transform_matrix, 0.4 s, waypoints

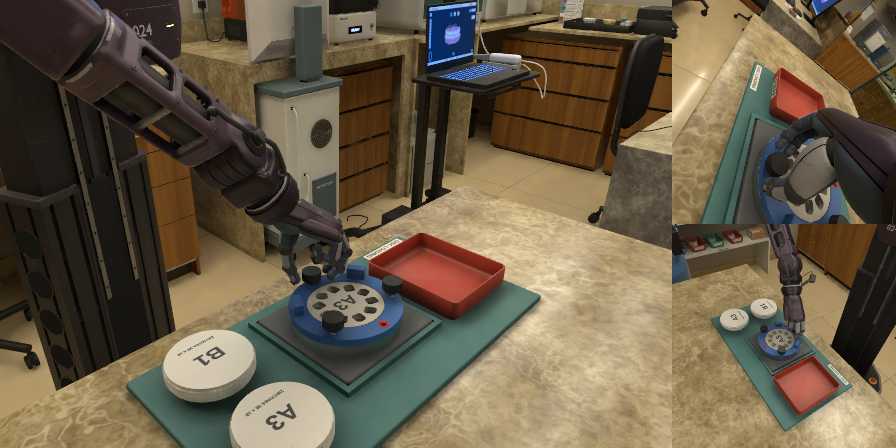R 448 -154 65, -1 -1 -100, 69 73 -1, 34, tips 12 16 104, 20 62 105, 5 62 105, -8 34 52, -18 34 46. Base. Camera 699 -678 427, -34 82 -45, 92 39 0
matrix: -0.726 0.688 -0.009 0.448 0.688 0.726 -0.010 -0.154 -0.001 -0.013 -1.000 0.065; gripper: 0.034; thumb: 0.012 0.016 0.104; index: 0.020 0.062 0.105; middle: 0.005 0.062 0.105; ring: -0.008 0.034 0.052; little: -0.018 0.034 0.046
base: 0.000 0.000 0.000

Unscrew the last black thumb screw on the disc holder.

matrix: -0.139 0.990 -0.015 0.447 0.990 0.139 -0.006 -0.155 -0.004 -0.016 -1.000 0.065; gripper: 0.032; thumb: 0.013 0.017 0.104; index: 0.020 0.061 0.106; middle: 0.005 0.062 0.106; ring: -0.008 0.034 0.054; little: -0.018 0.034 0.048
